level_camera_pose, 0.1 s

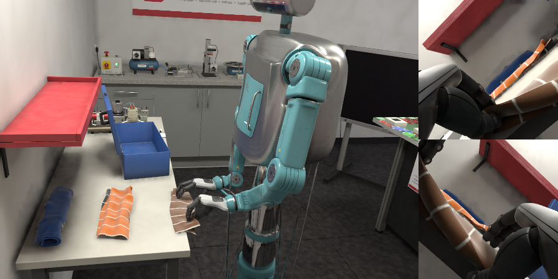R -50 778 1269, -69 69 -22, -66 -73 -21, 50, tips 15 14 125, 21 79 125, 4 79 125. L -19 748 1106, -66 74 -10, 73 67 11, 0, tips 15 -39 124, 21 -53 125, 5 -53 125. Base. Camera 768, 2 37 93, 100 -6 0
R488694567431569478434427479050t500500500i500500500m500500500 L495687526434574490573567511000t500500500i500500500m500500500 B500500500

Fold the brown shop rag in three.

R488695567431569479434428479047i500498500m500496499 Lt502484494i500511496m500506498
